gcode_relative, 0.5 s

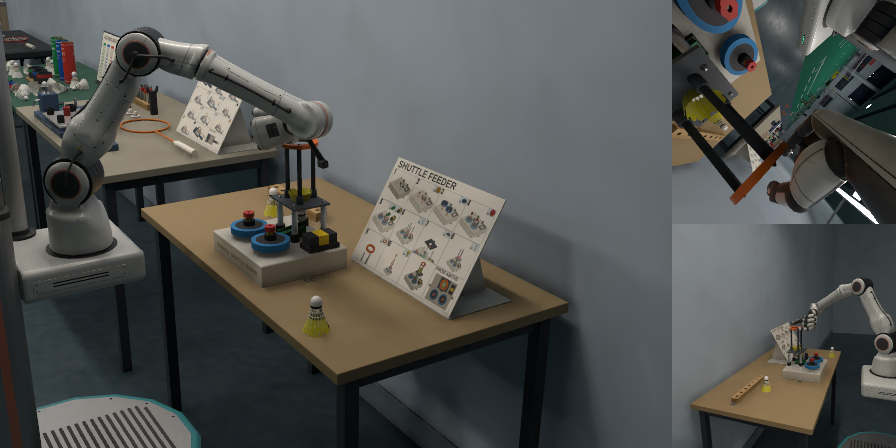R 605 -54 339, 65 76 -10, -74 59 -31, 31, tips 21 30 177, 21 104 178, 9 62 105, -14 57 94, -31 56 84. Base. Camera -409 -1990 875, 49 80 -35, 86 -52 0

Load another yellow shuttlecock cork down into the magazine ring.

G91 G1 X2.4 Y24.7 Z-13.9 A-17.3 B5.2 C8.7 S31.4
